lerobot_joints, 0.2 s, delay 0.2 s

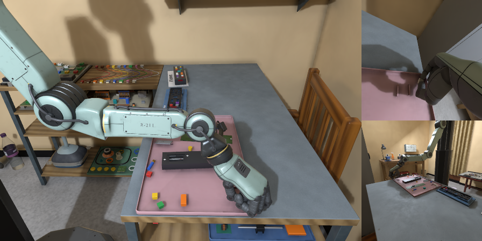R joints 20 22 68 -19 -56 32, 681 -256 812, 1 -1 -100, 70 -72 2, 0, tips 22 42 129, 24 71 131, 8 52 90, -14 48 80. Torso joints 725. Camera 433 -659 1359, 17 84 -52, 98 -22 -3
{"j1.pos": 19.7, "j2.pos": 22.2, "j3.pos": 67.7, "j4.pos": -19.0, "j5.pos": -56.4, "j6.pos": 32.0, "grip.pos": 0, "thumb_x.pos": 22.1, "thumb_y.pos": 41.9, "thumb_z.pos": 129.2, "index_x.pos": 24.4, "index_y.pos": 70.8, "index_z.pos": 131.1, "middle_x.pos": 7.8, "middle_y.pos": 52.1, "middle_z.pos": 89.6, "ring_x.pos": -13.8, "ring_y.pos": 48.3, "ring_z.pos": 80.0, "t1.pos": 724.9}

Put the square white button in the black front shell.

{"j1.pos": 19.4, "j2.pos": 21.9, "j3.pos": 68.9, "j4.pos": -19.0, "j5.pos": -57.3, "j6.pos": 31.9, "grip.pos": 0, "thumb_x.pos": 22.0, "thumb_y.pos": 42.8, "thumb_z.pos": 127.6, "index_x.pos": 24.5, "index_y.pos": 67.7, "index_z.pos": 129.5, "middle_x.pos": 7.8, "middle_y.pos": 52.1, "middle_z.pos": 85.6, "ring_x.pos": -13.8, "ring_y.pos": 48.3, "ring_z.pos": 76.0, "t1.pos": 724.9}
